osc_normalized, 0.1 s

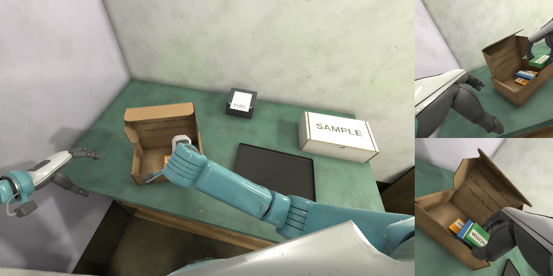R 430 -26 110, 12 -2 -99, 99 -12 12, 40, tips 15 20 124, 21 74 125, 4 75 125. L 435 236 135, 8 -42 -91, -92 31 -22, 90, tips 15 6 124, 21 -100 126, 4 -99 126. Base. Head -15 52. Camera 111 -19 615, 60 -16 -79, -26 -97 0

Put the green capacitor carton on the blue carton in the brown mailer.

[0.097, 0.027, -0.033, -0.005, 0.018, -0.003, 0.48, 0.000, 0.000, 0.000, 0.000, 0.000, 0.000, 0.000, 0.000, 0.000, 0.000, 0.000, 0.000, 0.000, 0.000, 0.000, -0.88, 0.000, 0.000, 0.000, 0.000, 0.000, 0.000, 0.000, 0.000, 0.000, 0.000, 0.000, 0.000, 0.000, 0.000]
